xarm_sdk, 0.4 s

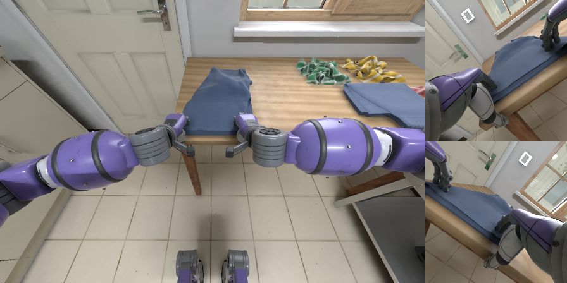R 509 -96 804, 31 2 -95, 95 7 31, 72, tips 15 4 124, 21 90 125, 4 92 126, -13 89 121. L 510 103 804, 30 -4 -95, -95 8 -30, 72, tips 15 -4 124, 21 -91 126, 4 -91 125, -13 -90 122. Base. Head 0 54. Camera 182 0 1214, 58 0 -81, 0 -100 0
right.set_servo_cartesian([508.8, -96.0, 804.5, 162.1, 0.4, 94.3])
right.set_gripper_position(638)
right.move_thumb(15.1, 3.5, 124.4)
right.move_index(21.1, 89.7, 125.1)
right.move_middle(3.8, 91.5, 125.7)
right.move_ring(-12.8, 88.7, 121.1)
left.set_servo_cartesian([509.6, 103.0, 804.3, -162.4, -0.6, -94.8])
left.set_gripper_position(635)
left.move_thumb(14.9, -4.4, 124.2)
left.move_index(20.7, -91.4, 125.6)
left.move_middle(3.8, -90.9, 125.3)
left.move_ring(-12.8, -90.2, 122.0)
base.move(0.0, 0.0, 0.0)
head.move(-0.1, 54.4)

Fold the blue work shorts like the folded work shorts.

right.set_servo_cartesian([500.8, -95.3, 803.7, 158.3, 0.5, 94.2])
right.set_gripper_position(524)
right.move_thumb(15.2, 9.9, 125.0)
right.move_index(21.1, 82.2, 125.5)
right.move_middle(3.8, 84.2, 125.7)
right.move_ring(-12.8, 82.0, 121.1)
left.set_servo_cartesian([501.4, 102.0, 803.3, -158.7, -0.5, -94.9])
left.set_gripper_position(526)
left.move_thumb(15.4, -8.9, 124.3)
left.move_index(20.6, -84.9, 125.6)
left.move_middle(3.8, -84.2, 125.3)
left.move_ring(-12.8, -83.7, 122.0)
